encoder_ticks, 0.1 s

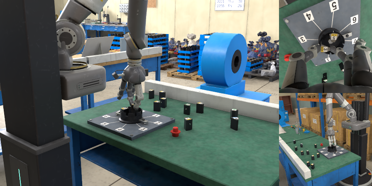R joints 41 33 41 141 -62 24 -21, 404 6 106, 3 7 -100, 43 90 8, 26, tips 0 -27 175, 30 103 174, 0 23 178, -30 95 176. Torso joints 837. Base. Camera -590 -865 512, 74 62 -26, 64 -77 -1
2517,2424,2517,3648,1338,2316,1804,26,0,-27,175,30,103,174,0,23,178,-30,95,176,837,0,0,2048

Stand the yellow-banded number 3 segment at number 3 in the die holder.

2501,2429,2498,3648,1324,2305,1823,12,0,-15,172,30,108,170,0,7,172,-30,94,176,837,0,0,2048
